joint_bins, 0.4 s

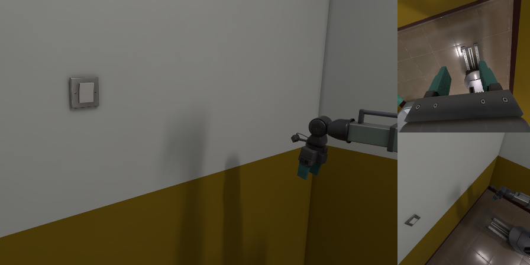R joints -6 92 106 -4 -79 10, 681 52 993, 20 -5 -98, -8 -100 3, 59. Torso joints 702. Base. Camera 42 1262 1414, 69 -69 -21, -70 -71 3

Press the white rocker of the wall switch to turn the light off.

101 136 136 102 158 174 12 128 128 128 128
